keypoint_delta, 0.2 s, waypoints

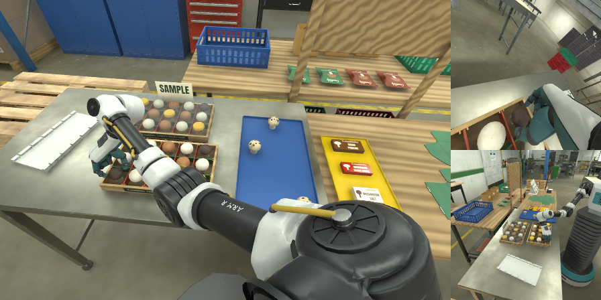R -346 563 429, 0 100 0, -87 0 -49, 31, tips 14 14 125, 15 76 126, 6 44 66, -10 42 59, -22 40 54. Base. Head -43 46. Camera 1471, 1 73 68, 100 -2 0

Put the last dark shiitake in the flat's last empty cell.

R507461506510501507489501495t501494500i500510500m500500506r500499503l500500502 B500500500 E501500
